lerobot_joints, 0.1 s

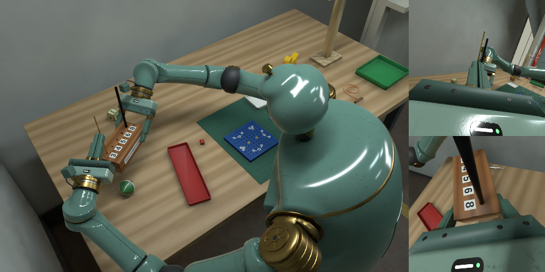R joints 92 25 -57 68 -99 89 -78, 662 -53 132, 3 79 -61, 100 -4 -1, 80. L joints 67 17 -20 75 -77 69 -86, 677 67 234, 20 -94 27, -98 -21 1, 2. Torso joints 170. Base. Camera 169 616 967, 23 -64 -73, -95 -32 -2
{"right_j1.pos": 92.0, "right_j2.pos": 25.2, "right_j3.pos": -57.4, "right_j4.pos": 67.5, "right_j5.pos": -98.8, "right_j6.pos": 89.2, "right_j7.pos": -78.4, "right_grip.pos": 73, "left_j1.pos": 66.5, "left_j2.pos": 16.8, "left_j3.pos": -20.2, "left_j4.pos": 74.5, "left_j5.pos": -77.1, "left_j6.pos": 68.6, "left_j7.pos": -85.6, "left_grip.pos": 2, "t1.pos": 169.7, "forward.pos": 0.0, "left.pos": 0.0, "turn_left.pos": 0.0}

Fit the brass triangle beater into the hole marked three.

{"right_j1.pos": 91.8, "right_j2.pos": 25.4, "right_j3.pos": -57.0, "right_j4.pos": 67.7, "right_j5.pos": -98.5, "right_j6.pos": 89.0, "right_j7.pos": -78.4, "right_grip.pos": 64, "left_j1.pos": 66.2, "left_j2.pos": 16.8, "left_j3.pos": -20.2, "left_j4.pos": 74.4, "left_j5.pos": -77.0, "left_j6.pos": 68.7, "left_j7.pos": -86.0, "left_grip.pos": 0, "t1.pos": 169.8, "forward.pos": 0.1, "left.pos": -0.1, "turn_left.pos": 0.0}
